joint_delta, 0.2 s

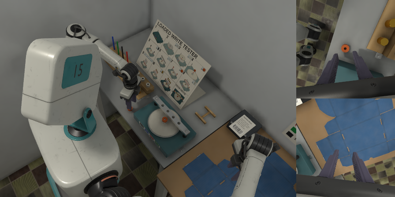R joints 122 53 -118 87 -71 89 -125, 497 -349 1040, 0 1 -100, -43 -90 -1, 40. L joints 93 54 -103 124 -94 80 12, 366 212 888, 0 0 -100, 84 54 0, 41. Torso joints 369. Base. Camera 41 -422 1997, 31 46 -83, 85 -53 2

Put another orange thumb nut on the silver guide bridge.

R500500500499500500500500 L486520490510479489507500 B500500500
